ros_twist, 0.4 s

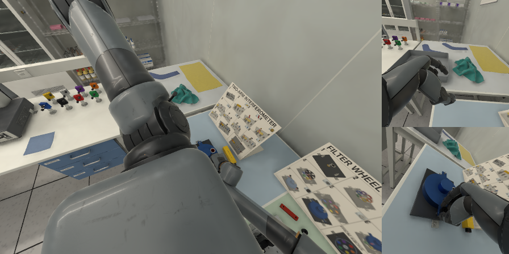R 306 252 58, -2 0 -100, 32 95 -1, 12, tips 16 33 123, 25 62 124, 6 61 124, -13 41 61. L 218 645 225, 61 22 -76, 34 -94 -1, 37, tips 17 -9 124, 27 -83 125, 6 -44 75, -13 -40 66. Base. Head 66 53. Camera 81 67 760, 25 56 -79, 91 -41 0

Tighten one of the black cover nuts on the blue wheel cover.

right_twist: {linear: {x: 0.003, y: 0.002, z: -0.001}, angular: {x: -0.01, y: 0.00, z: -1.77}}
right_gripper: {position: 0.000}
right_thumb: {thumb_x: 0.001, thumb_y: -0.006, thumb_z: 0.002}
right_index: {index_x: 0.000, index_y: -0.004, index_z: -0.001}
right_middle: {middle_x: 0.000, middle_y: 0.000, middle_z: 0.000}
right_ring: {ring_x: 0.000, ring_y: 0.002, ring_z: -0.004}
left_twist: {linear: {x: 0.000, y: 0.000, z: 0.000}, angular: {x: 0.00, y: 0.00, z: 0.00}}
left_gripper: {position: 0.038}
left_thumb: {thumb_x: 0.000, thumb_y: 0.000, thumb_z: 0.000}
left_index: {index_x: 0.000, index_y: 0.000, index_z: 0.000}
left_middle: {middle_x: 0.000, middle_y: 0.000, middle_z: 0.000}
left_ring: {ring_x: 0.000, ring_y: 0.000, ring_z: 0.000}
cmd_vel: {linear: {x: 0.000, y: 0.000}, angular: {z: 0.000}}
head: {pan: 0.00, tilt: 0.00}
